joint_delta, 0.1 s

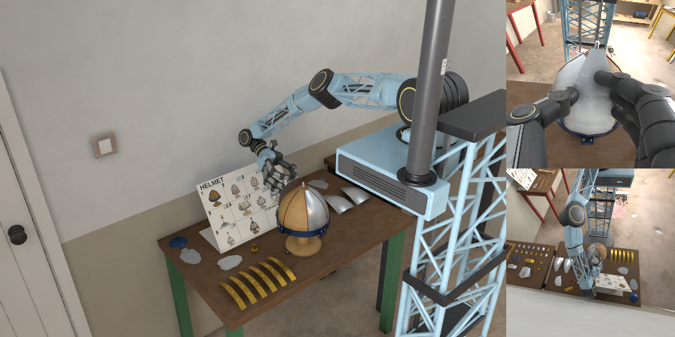R joints 15 99 43 47 -34 114 -71, 629 34 268, -93 1 -36, -1 100 4, 45, tips 0 -29 175, 30 13 174, 0 39 179, -30 45 178. Torso joints 859. Base. Camera -583 1009 1200, 73 -48 -49, -58 -81 -6

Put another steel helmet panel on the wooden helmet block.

R503499499509500494503485t500525490i500500500m500479495r500482497
